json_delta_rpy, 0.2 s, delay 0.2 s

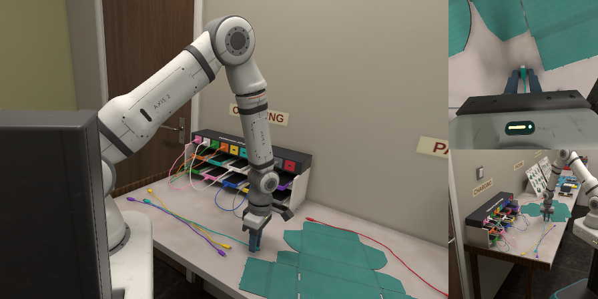R 143 -431 13, 0 1 -100, -70 72 0, 21. Base. Camera -480 -135 537, 91 -26 -31, -25 -97 7

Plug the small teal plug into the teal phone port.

{"arm": {"position": {"x": 0.2, "y": 0.3, "z": 0.4}, "grip": 0.00}}
